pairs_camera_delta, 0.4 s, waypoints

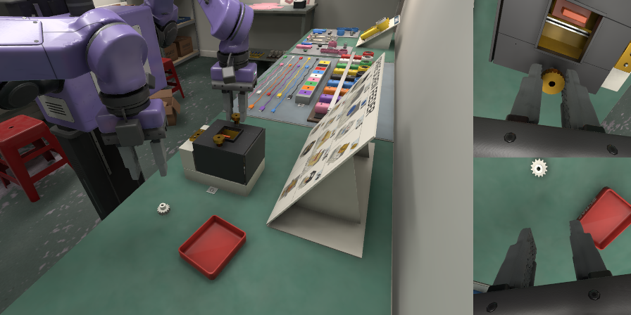R -159 20 477, 5 80 59, 99 -12 8, 38. L -1 -105 649, 5 80 60, -96 -13 25, 24. Base. Camera 1244, -5 -80 -60

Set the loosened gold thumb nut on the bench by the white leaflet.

R: position x=+9 y=-16 z=+1 | L: position x=+23 y=-28 z=+4 rotation rx=+0.6 ry=+9.1 rz=+6.8 grip=-24 | base forward=+0 left=+0 turn_left=+0.0
